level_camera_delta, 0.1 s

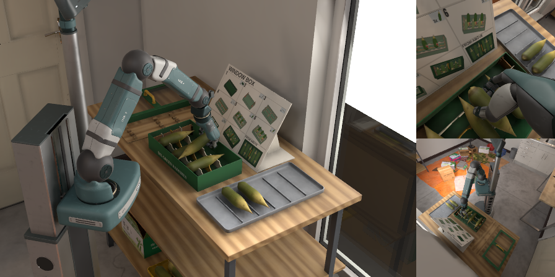R -13 1237 1951, -29 76 58, 65 60 -47, 33, tips 16 23 124, 23 70 125, 7 71 125. Base. Camera 2199, 0 54 84, 100 0 0

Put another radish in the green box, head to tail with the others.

R500516499500500500485t504527492i498485496m499487495 B500500500
